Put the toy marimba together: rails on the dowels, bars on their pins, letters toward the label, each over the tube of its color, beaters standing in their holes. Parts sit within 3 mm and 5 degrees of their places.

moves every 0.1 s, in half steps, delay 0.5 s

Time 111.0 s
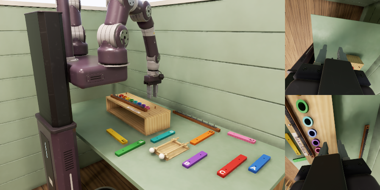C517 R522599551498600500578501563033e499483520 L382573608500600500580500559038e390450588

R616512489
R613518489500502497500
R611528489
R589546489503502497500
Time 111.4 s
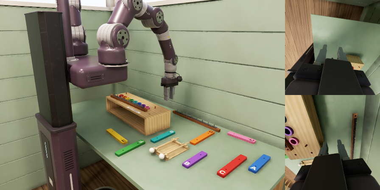C517 R546602549498600500579501562033e513490519 L382573608500600500580500559038e390450588

R552568494
R521572496
R506556497
R501532499
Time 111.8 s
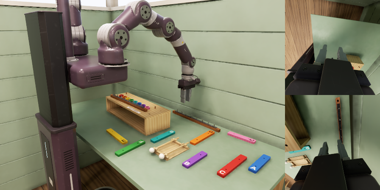C517 R568606548498600499579502561033e525504517 L382573608500600500580500559038e390450588

R500514497
hold
hold
hold
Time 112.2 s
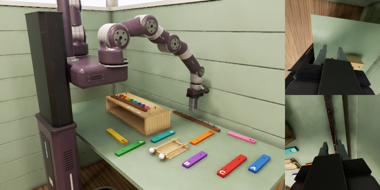C517 R574620547499600500580501560033e529520516 L382573608500600500580500559038e390450588

R503512497499502499500
R507528496
R506540494e506542500 Le499500501
R506546494
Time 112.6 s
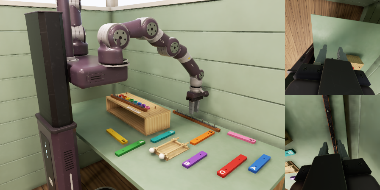C517 R575621547500600500580500560033e529522516 L382573608500600500580500559038e390450588

R503542497
R501530499
R499516499
hold
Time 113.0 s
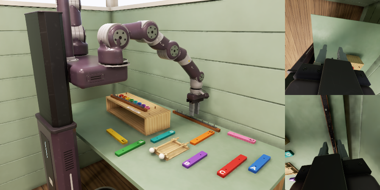C517 R576626546500600499580501559033e529528516 L382573608500600500580500559038e390450588

hold
R500498497500500500467
hold
hold
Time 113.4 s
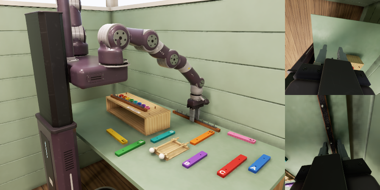C517 R576634546500600499580501559033e529536515 L382573608500600500580500559038e390450588

R500498500
hold
hold
hold
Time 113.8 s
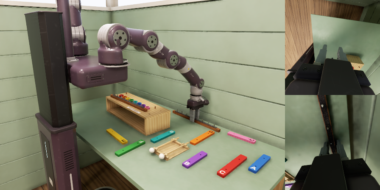C517 R576634546500600499580500559015e529537515 L382573608500600500580500559038e390450588

R499486499e510468507
R499470499e514446509
R499450499 Le501500501
R493436498
R466432505
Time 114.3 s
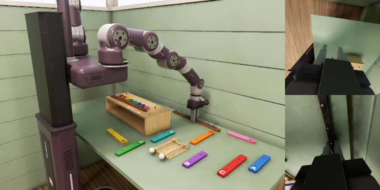C517 R576634546500600499580500559015e529537515 L382573608500600500580500559038e390450588

R437436513499502501500
R415450518
R405462522499502501500
R400470523
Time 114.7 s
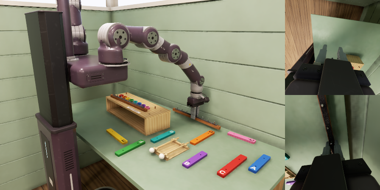C517 R576626546500600500580500559015e531522517 L382573608500600500580500559038e390450588

R399474524500502503500
R400476523500502503500
R400476523
R399476524500502503500
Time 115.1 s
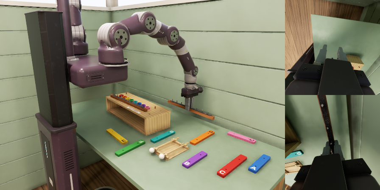C517 R560614551501600500581499558015e524503522 L382573608500600500580500559038e390450588

R400478526
R399478524499502501500
R400476523
R400476523500502503500
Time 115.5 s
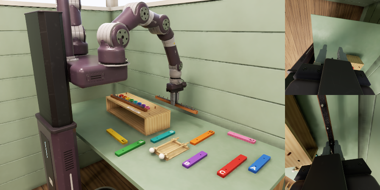C517 R539609556501600499582499557015e513492528 L382573608500600500580500559038e390450588

R400478523
R405480522500502503500
R412486521
R440502513
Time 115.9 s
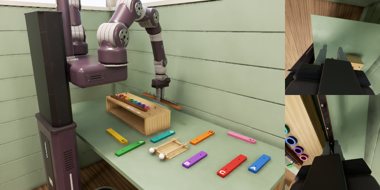C517 R518604562502600499583499556015e500485533 L382573608500600500580500559038e390450588

R472516505
R493514501
R499504499
hold
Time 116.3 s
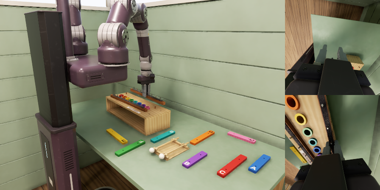C517 R500600567501600499584500555015e487481536 L382573608500600500580500559038e390450588

hold
R499498499
hold
R500502497
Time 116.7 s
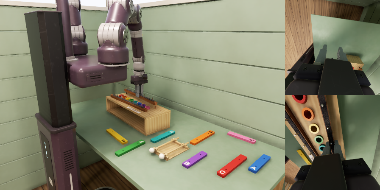C517 R494602568500600499584500555015e485483537 L382573608500600500580500559038e390450588

R500506494
R502506493
hold
hold
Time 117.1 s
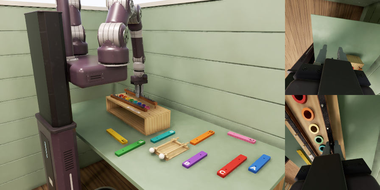C517 R494602568500600499583500555015e485483537 L382573608500600500580500559038e390450588

hold
hold
hold
R499502499
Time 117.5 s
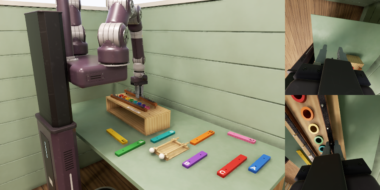C517 R494604568500600499583501555015e485484537 L382573608500600500580500559038e390450588

R499506499
R501508499
R500508497
hold
R500500497
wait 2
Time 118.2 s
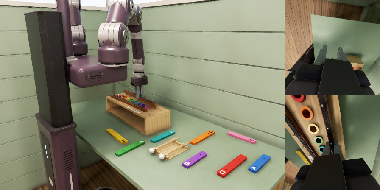C517 R494605568500600499584500555015e485485538 L382573608500600500580500559038e390450588

hold
hold
R500502497
R500506497
R500506497
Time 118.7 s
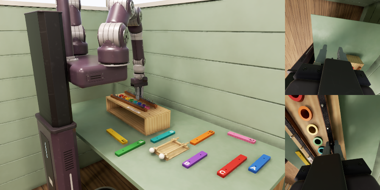C517 R494606568500600499583500555015e485486538 L382573608500600500580500559038e390450588

R499504499
R499502499
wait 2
R500500497500500500510
R500500497500500500508
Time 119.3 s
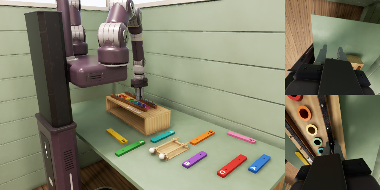C517 R494607568500600499584500555015e485487538 L382573608500600500580500559038e390450588

hold
hold
R500496497
R500484497
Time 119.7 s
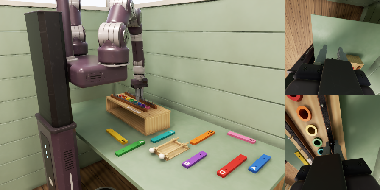C517 R494608568500600499584500555019e485487538 L382573608500600500580500559038e390450588

R500470497
R500452497
R504440490500502500500
R528452460500512500500
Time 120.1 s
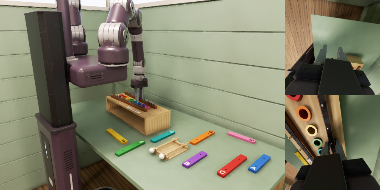C517 R494608568500600499584500555023e485487538 L382573608500600500580500559038e390450588

R554474426500524500500
R566492410500528500500
R567500405499528499524
R566502407497530500500
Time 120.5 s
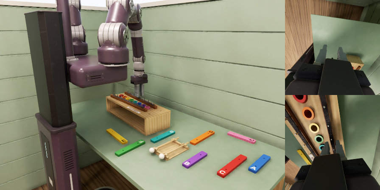C517 R494598567500600500584500555023e485479535 L382573608500600500580500559038e390450588

R566504407497530500500
R567504405499528499500
R567504405499528499500
R567504405499530499500
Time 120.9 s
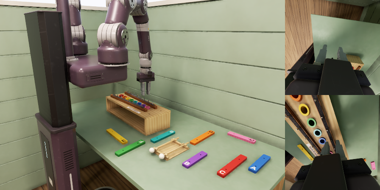C517 R507595550500600500592500538037e494473526 L382573608500600500580500559038e390450588

R566504404499530499500
R569504404499530499500
R569504404499528499500
R567504405499528499500
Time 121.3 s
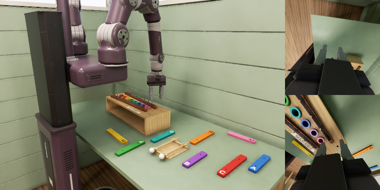C517 R523596529499600500599501515047e507472516 L382573608500600500580500559038e390450588

R567504405499530499500
R567504405499530499500
R566504407497528497500
R567504405497528497500
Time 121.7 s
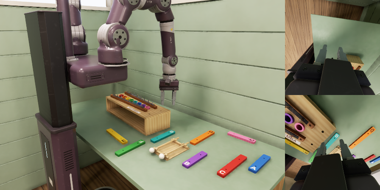C517 R537597509499600500600501493047e518472502 L382573608500600500580500559038e390450588

R566504404497530500500
R566504404497530500500
R566504407499528499500
R566504407499528499500
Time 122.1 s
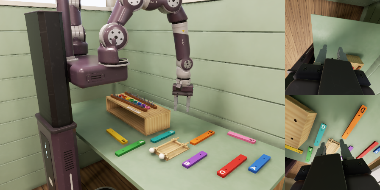C517 R549598492499600501597501475047e527475487 L382573608500600500580500559038e390450588

R567504405499530499500
R566504407499530499500
R566506407499530499500
R566512407499528499500
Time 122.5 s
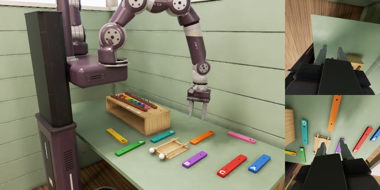C517 R565599470499600501588501452047e533479473 L382573608500600500580500559038e390450588

R563524412499528499500
R553548428499522499500
R538572444499516499500
R521588469497510497500
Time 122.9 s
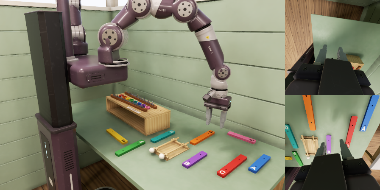C517 R578600453499600501577501436047e537487461 L382573608500600500580500559038e390450588

R507590490
R501568499
R497544500
R497520500
